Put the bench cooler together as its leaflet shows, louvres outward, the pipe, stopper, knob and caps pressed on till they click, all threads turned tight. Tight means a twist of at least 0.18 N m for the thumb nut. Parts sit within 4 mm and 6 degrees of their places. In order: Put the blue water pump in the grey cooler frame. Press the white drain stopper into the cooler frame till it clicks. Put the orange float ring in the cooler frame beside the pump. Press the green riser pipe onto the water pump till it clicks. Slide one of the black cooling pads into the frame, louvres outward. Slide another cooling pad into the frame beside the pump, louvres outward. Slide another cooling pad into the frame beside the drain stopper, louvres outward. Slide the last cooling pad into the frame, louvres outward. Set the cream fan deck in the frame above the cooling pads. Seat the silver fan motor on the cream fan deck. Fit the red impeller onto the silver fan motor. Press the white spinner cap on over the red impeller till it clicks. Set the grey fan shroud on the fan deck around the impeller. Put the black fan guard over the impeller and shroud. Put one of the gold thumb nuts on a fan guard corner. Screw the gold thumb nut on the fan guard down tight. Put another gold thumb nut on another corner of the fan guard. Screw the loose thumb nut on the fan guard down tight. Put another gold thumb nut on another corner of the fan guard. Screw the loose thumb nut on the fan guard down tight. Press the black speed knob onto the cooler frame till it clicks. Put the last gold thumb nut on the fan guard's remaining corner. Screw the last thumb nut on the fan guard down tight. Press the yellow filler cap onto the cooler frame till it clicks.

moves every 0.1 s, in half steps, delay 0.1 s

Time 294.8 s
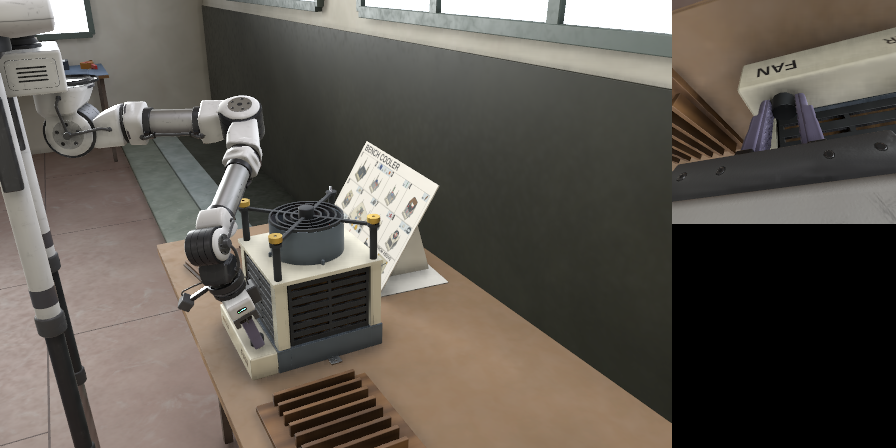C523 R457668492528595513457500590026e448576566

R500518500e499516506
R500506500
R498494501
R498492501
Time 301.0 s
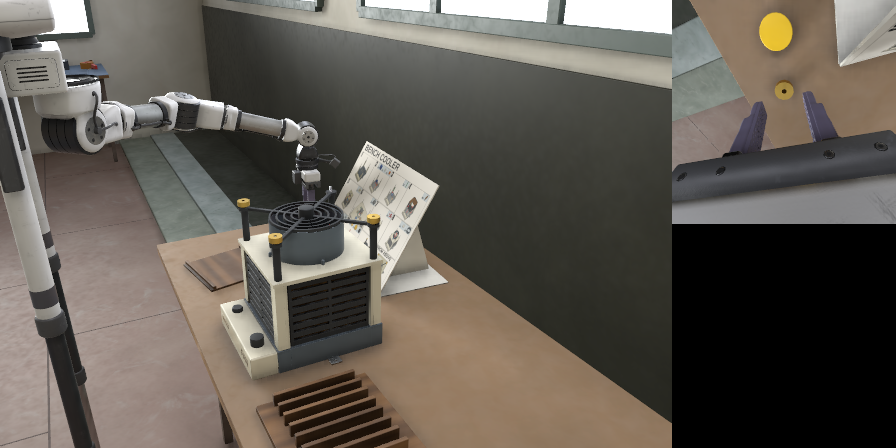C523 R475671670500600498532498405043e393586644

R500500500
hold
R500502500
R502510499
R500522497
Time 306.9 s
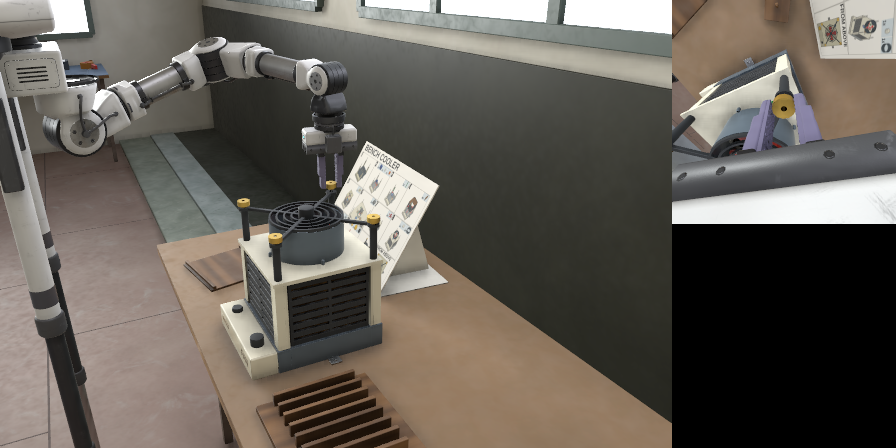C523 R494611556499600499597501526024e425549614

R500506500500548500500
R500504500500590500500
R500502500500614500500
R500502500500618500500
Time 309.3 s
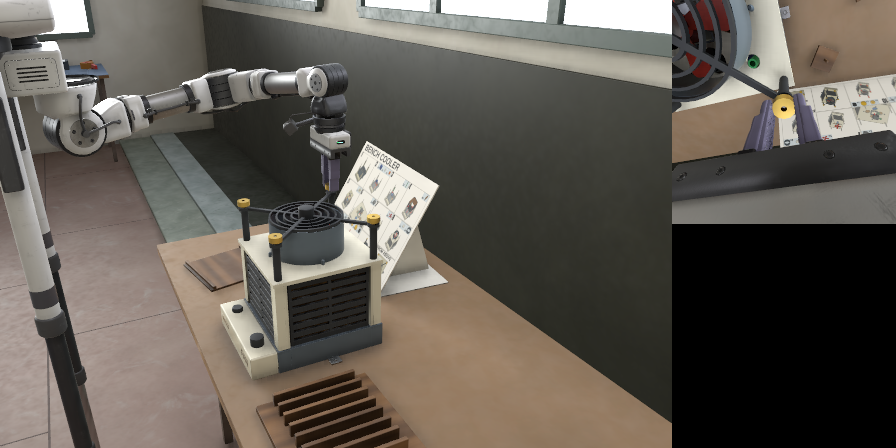C523 R494612556499600499477501597023e429567616

R500502500500620500500
R500502500500612500512
R500502500500576500500
R500502500500536500500
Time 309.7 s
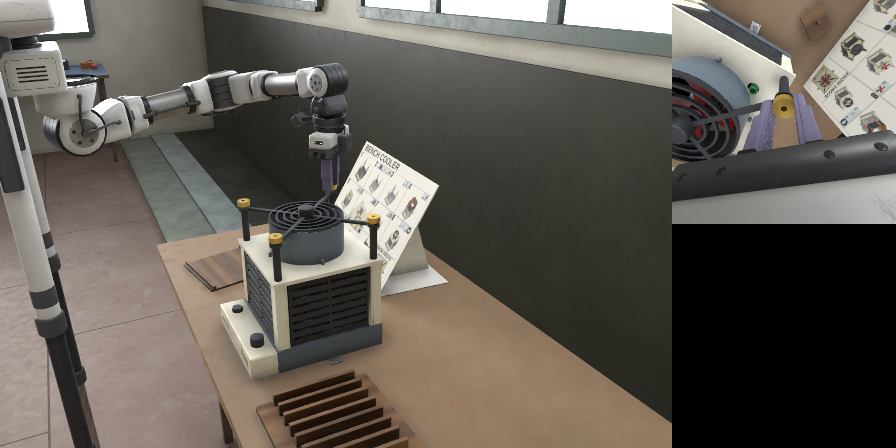C523 R494612556499600499548501588023e429568616

hold
hold
R500498500
hold
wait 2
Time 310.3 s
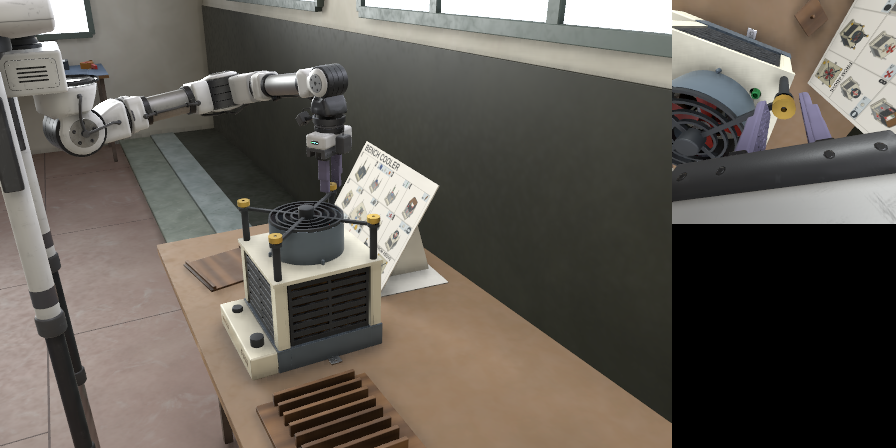C523 R494612556499600499552501585035e429568616

R500500500500454500500
R500500500500406500500
R500500500500382500500
R500500500500382500500e498498501
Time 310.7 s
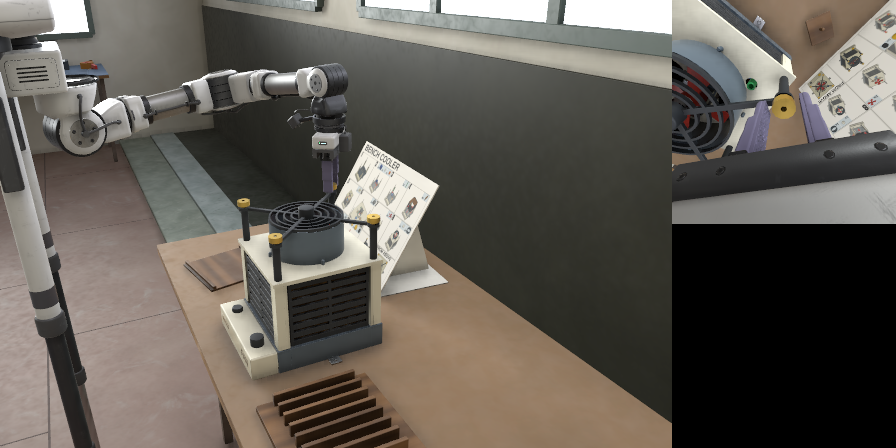C523 R494612556499600499502501600035e429567616

R500500500500382500500
R500500500500382500500
R500500500500382500500
R500500500500380500500
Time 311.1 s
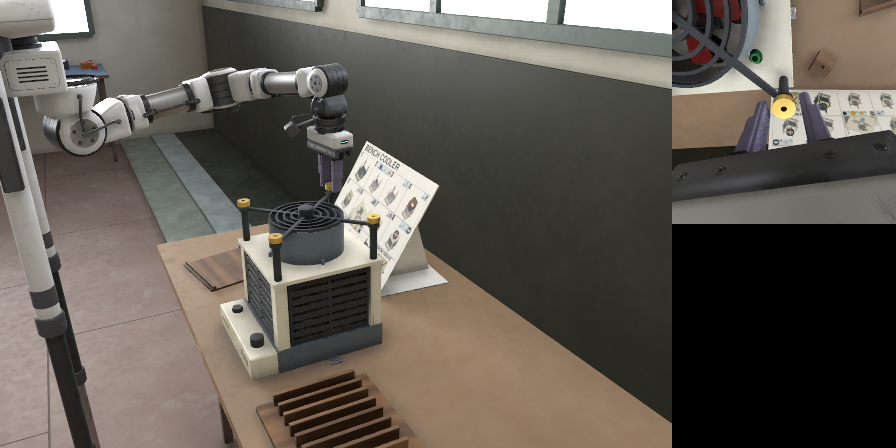C523 R494612556499600500427500569035e429565616

R500500500500380500500
R500500500500382500500
R500500500500382500500
R500500500499382498500
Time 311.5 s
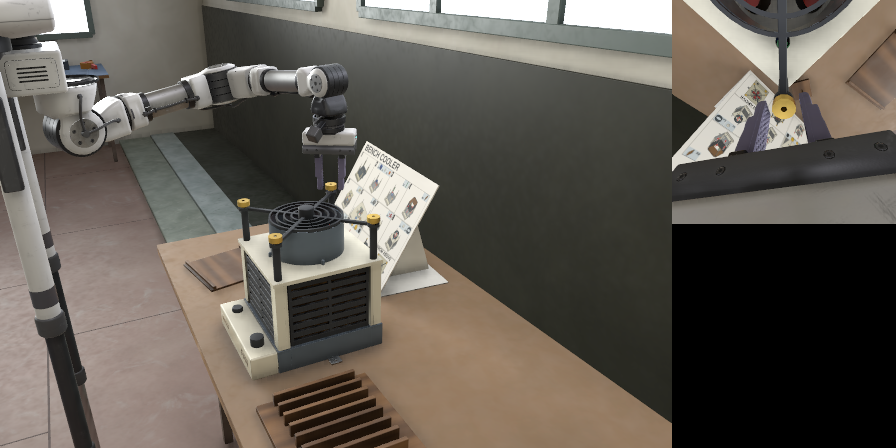C523 R494612556499600500400499492035e428563616

R500500500499382498500
R498500501500382500500e498494501
R500500500500380500500
R500500500500380500500
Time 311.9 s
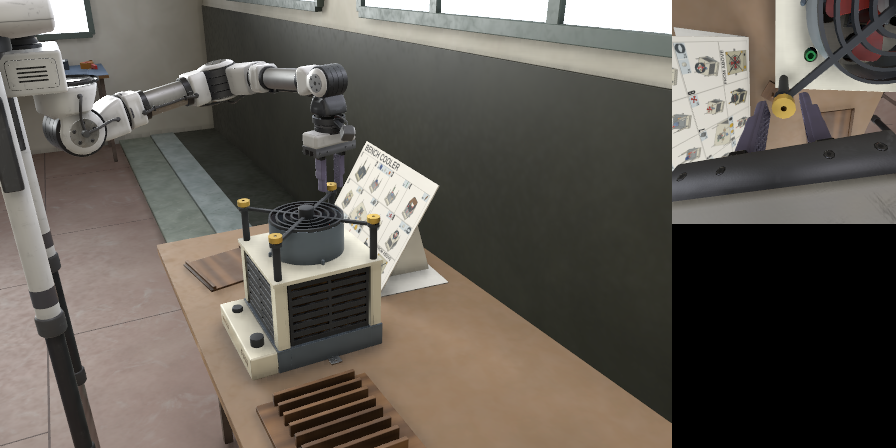C523 R494612556499600499440499420035e428561616

R500500500500382500500
R500498500500382500500
R501500502500382500500
R500500500500382500500
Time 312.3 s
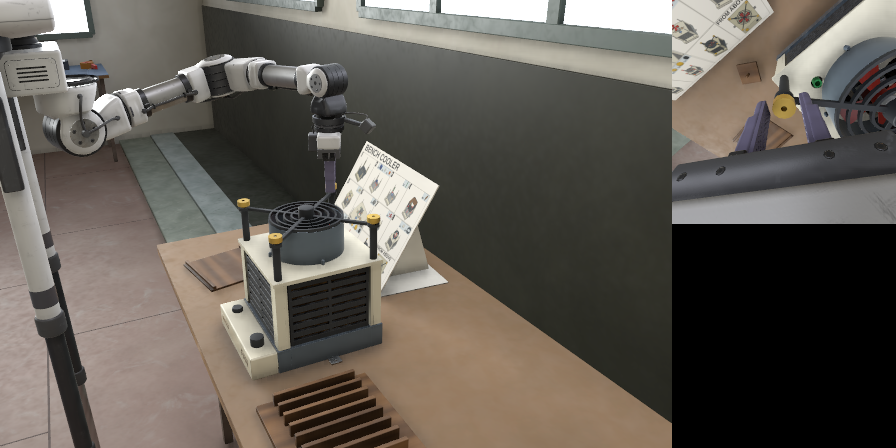C523 R494612556499600499519500402035e427557615

R500500500500380500500
R500500500500380500500
R500498500500382500500
R500498500500382500500
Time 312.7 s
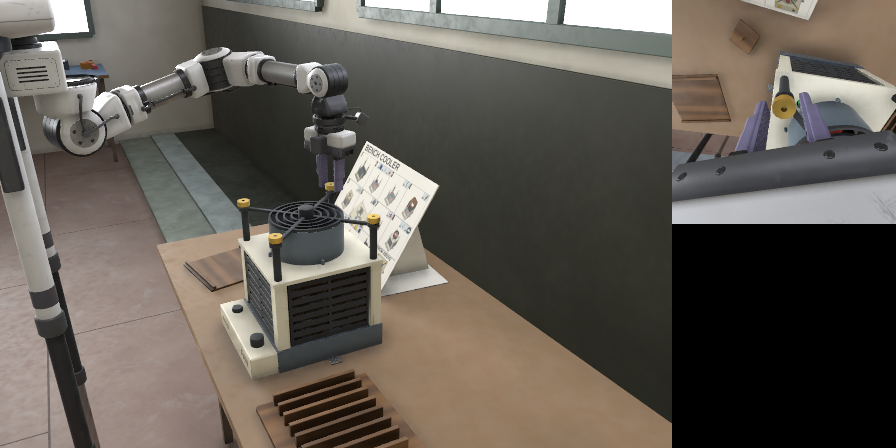C523 R494612556499600499586501449035e426553615

R500500500500382500500
R500500500500388500479e498486497
R500500500500424500500
R500500500500472500500
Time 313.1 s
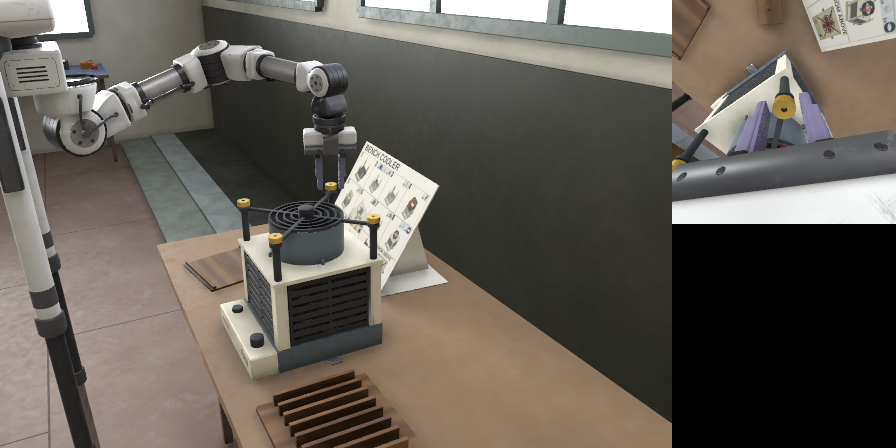C523 R494612556499600499598501520035e426550614

R500500500500538500500
R500500500500588500500
R500500500500614500500
R500500500500618500500
